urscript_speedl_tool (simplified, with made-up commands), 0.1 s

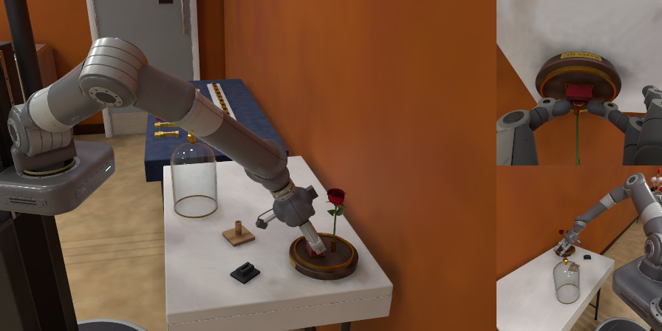R 175 667 970, 49 87 10, -19 0 98, 25, tips 0 -26 158, 30 113 166, 0 23 160, -30 114 165. Camera 725, 0 42 91, 100 0 0

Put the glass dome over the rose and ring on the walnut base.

speedl(in_tool([0.000, 0.000, 0.000, 0.00, 0.00, 0.00]), a=5)
rq_move(210)
set_thumb([0.000, 0.000, 0.000])
set_index([0.000, 0.009, -0.011])
set_middle([0.000, 0.000, 0.000])
set_ring([0.000, 0.012, -0.011])
